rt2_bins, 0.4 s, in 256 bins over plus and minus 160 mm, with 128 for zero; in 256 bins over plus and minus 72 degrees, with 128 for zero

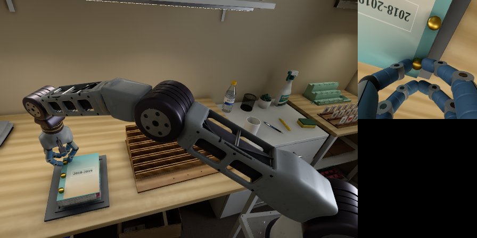R 970 -403 874, 5 -10 -99, 86 51 0, 11, tips 18 -13 147, 18 13 147, -18 6 146, -18 -5 146. Base. Camera 693 164 1458, -19 -79 -58, -98 16 10

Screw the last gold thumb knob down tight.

0 117 127 128 127 128 43 255 128 128 128 128 128 128 128 128 128 128 128 128 128 128 128
